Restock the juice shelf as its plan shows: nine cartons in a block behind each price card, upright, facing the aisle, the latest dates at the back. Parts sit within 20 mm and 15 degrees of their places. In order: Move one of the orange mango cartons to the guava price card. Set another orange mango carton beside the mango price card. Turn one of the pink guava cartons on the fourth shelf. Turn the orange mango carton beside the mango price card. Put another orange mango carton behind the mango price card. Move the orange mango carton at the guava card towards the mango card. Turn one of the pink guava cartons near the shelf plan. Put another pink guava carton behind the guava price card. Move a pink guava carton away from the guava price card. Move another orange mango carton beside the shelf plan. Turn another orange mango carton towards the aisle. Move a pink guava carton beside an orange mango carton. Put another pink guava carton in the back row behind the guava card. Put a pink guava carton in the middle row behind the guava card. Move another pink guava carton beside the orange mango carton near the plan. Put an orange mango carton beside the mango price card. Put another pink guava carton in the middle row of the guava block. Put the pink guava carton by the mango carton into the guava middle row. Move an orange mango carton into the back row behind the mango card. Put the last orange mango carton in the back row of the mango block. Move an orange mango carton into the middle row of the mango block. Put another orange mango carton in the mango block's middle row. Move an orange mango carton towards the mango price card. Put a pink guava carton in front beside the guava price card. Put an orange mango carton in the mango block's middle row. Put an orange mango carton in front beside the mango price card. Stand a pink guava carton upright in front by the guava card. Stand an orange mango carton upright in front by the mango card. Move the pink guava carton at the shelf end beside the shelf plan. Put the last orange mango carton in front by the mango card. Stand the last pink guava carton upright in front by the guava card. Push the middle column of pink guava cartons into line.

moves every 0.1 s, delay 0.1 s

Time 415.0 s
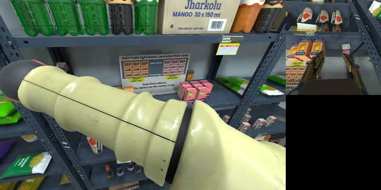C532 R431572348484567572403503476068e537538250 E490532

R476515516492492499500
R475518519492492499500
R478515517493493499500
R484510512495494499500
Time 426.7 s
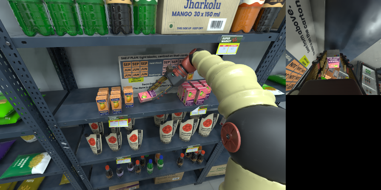C532 R513587387434575509535541416045e545541277 E490532

R514506511484508496500
R515506509485508496500
R513504507488506496500
R509502505492504497500
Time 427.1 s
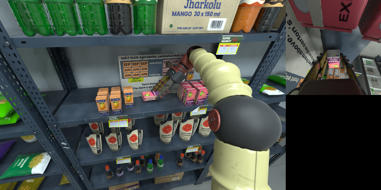C532 R519590392439579497526516405045e547545290 E490532

R505501502496502499500
hold
hold
hold
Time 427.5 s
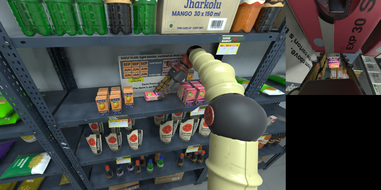C532 R521591393441581493522508403045e548547294 E490532

hold
hold
hold
hold
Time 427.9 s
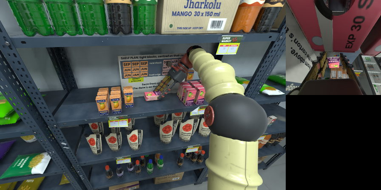C532 R521591394441581493522508403045e548547294 E490532

R499498498
hold
R499498499
hold
hold
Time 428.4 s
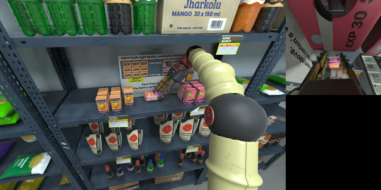C532 R521591394441581493522508403045e548547294 E490532

R503499501497501499500
R506500503495503497500
R507502504495503497500
R506501502496502498513
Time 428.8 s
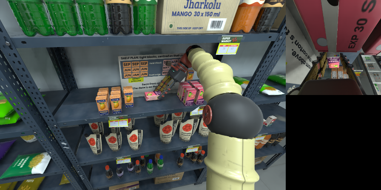C532 R522592395443582492520504402045e548548297 E490532

R504500500
hold
hold
hold
